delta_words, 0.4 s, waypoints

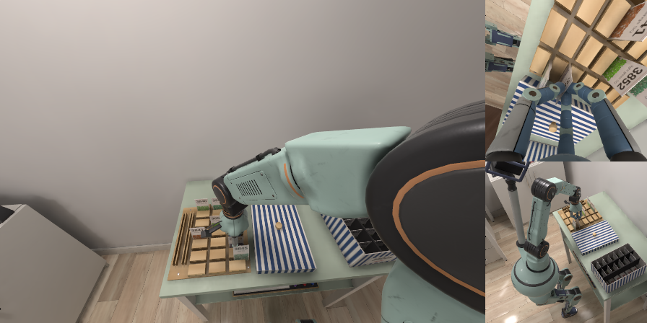R -26 548 262, 0 100 0, -7 0 100, 2, tips 0 -11 147, 7 5 148, -7 5 148. Base. Camera 622, 0 64 77, 100 0 0

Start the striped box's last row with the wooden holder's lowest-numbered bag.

R up 53 close 2t500511495i490494492m512493492 B500500500
